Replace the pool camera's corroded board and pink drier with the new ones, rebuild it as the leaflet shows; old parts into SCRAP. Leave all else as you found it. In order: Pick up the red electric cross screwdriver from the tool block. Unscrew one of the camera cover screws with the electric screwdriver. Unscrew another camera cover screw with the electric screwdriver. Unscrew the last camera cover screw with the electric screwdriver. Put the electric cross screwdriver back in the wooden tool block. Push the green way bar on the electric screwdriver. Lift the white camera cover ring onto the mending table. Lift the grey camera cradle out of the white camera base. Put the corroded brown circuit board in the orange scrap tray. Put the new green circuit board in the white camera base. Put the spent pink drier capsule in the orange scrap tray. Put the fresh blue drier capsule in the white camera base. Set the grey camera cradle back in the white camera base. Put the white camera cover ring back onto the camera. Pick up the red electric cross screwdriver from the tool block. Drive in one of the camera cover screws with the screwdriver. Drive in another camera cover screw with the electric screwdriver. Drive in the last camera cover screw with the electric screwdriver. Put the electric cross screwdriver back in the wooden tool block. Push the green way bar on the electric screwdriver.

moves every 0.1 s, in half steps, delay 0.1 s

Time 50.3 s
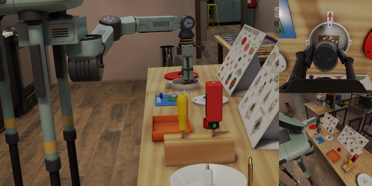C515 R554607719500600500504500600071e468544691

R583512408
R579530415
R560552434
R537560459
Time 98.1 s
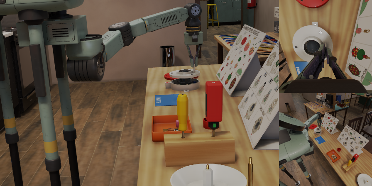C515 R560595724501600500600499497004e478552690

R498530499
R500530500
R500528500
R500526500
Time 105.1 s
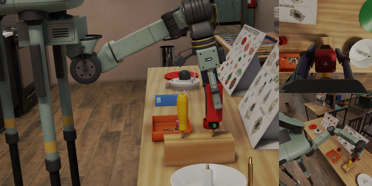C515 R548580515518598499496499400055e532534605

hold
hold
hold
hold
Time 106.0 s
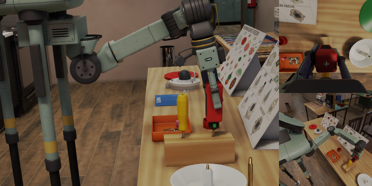C515 R548580515518598499496499400041e532534605

R500432500
R500406500
R497406508500498500500
R500424545500490500500
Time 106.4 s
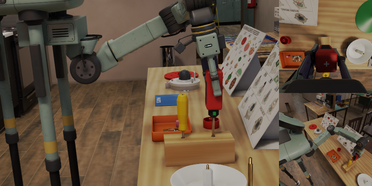C515 R548568515518598499496499400041e530529604

R504454588500484500500
R509480621500480500500
R507494629500480500500
R506502631503478499500
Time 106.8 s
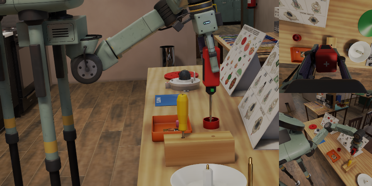C515 R549557530518598500506499400041e527524616

R506504634503478499500
R506504631502480501500
R506506634502480501500
R507504632502482501500
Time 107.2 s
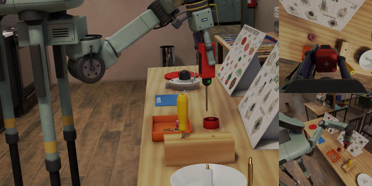C515 R550558557519598503520499402041e521526640

R507504632502482501500
R506504634500480500500
R506504634500480500500
R506504631502480501500e417502580
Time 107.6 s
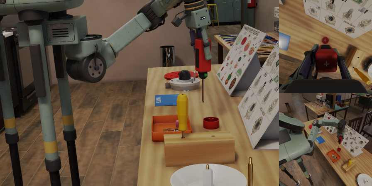C515 R551559585518598505533498406041e510531661

R507504632502480501500e408496575
R506504634501480498500
R506504631501480498500e419512558
R506504634500480500500e414500548
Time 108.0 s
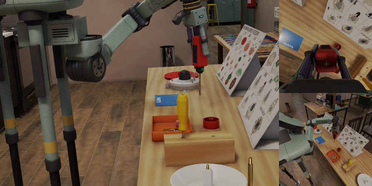C515 R552560612518598507546498411041e494533676

R505502628500480500500e422502538
R506502631500480500500
R506504631503480499500e443516528
R506504631503482499500e435494518
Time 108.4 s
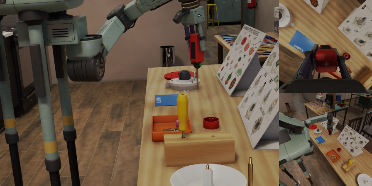C515 R553561639517598509558498419041e478535685

R507502629501482498500e440488512
R506500631501480498500
R507502629500480500500
R507504629500480500500
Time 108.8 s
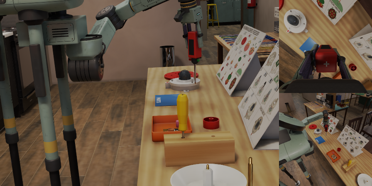C515 R554562666516598512568498427041e466535689

R507504629501480498500
R507504629502478497500
R507508625503478499500
R506518615503480499500
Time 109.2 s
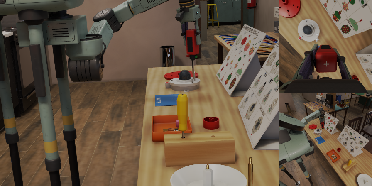C515 R555563693514598514578497438041e463538690

R505528590501486498500
R503526552501492498500
R502516515
R503506499
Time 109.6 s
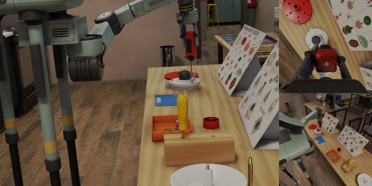C515 R556568712513598515584497447041e464541691

hold
hold
hold
R500502496
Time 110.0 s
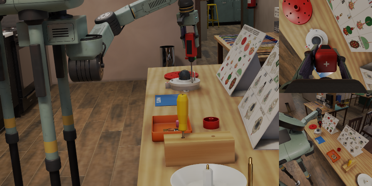C515 R556569712513598516585497447041e464541691

R500508496
R502512497
R501510498
R500506500
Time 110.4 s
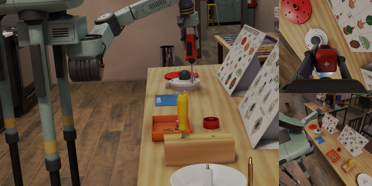C515 R556571712513598516585498447041e464542691

hold
hold
R500510500
R501516498
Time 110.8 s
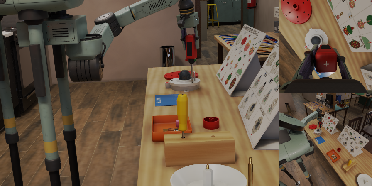C515 R556571712513598516585498447041e464542691

hold
R502518501
hold
hold
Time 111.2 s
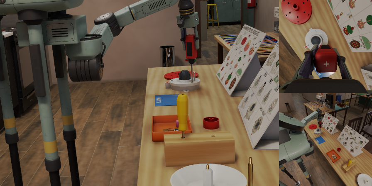C515 R556571711513598517585498447041e464542692

hold
R502518501
hold
R502518501
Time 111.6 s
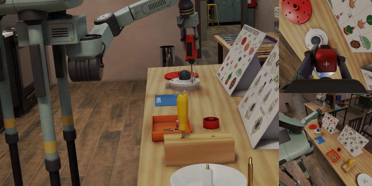C515 R556572711513598517585498447041e464542692

hold
R502518501
hold
R502518501
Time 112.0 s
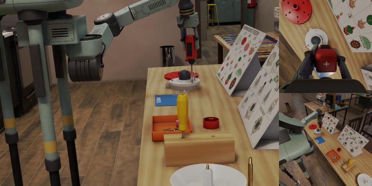C515 R556572711513598517585498447041e464542692

hold
R502518501
hold
R502518501
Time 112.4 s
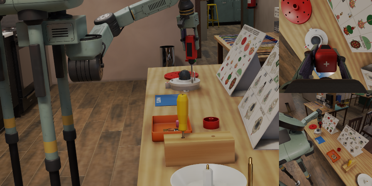C515 R556572711513598517585498447041e464542692

hold
R502518501
hold
hold
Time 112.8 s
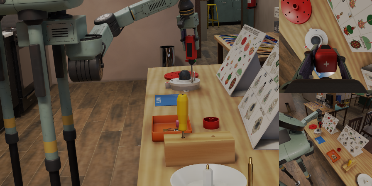C515 R556572711513598517585498447041e464542692

hold
hold
hold
hold
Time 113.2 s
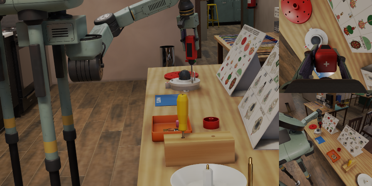C515 R556572711513598517585498447041e464543692

hold
hold
hold
R503506499499500502500
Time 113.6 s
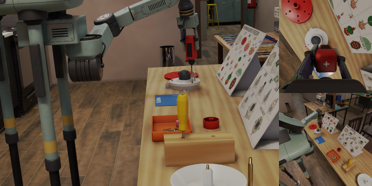C515 R556572712513598517586497449041e464543692

R503496499497494501500
R500490500
R496480500498498499500
R472466504
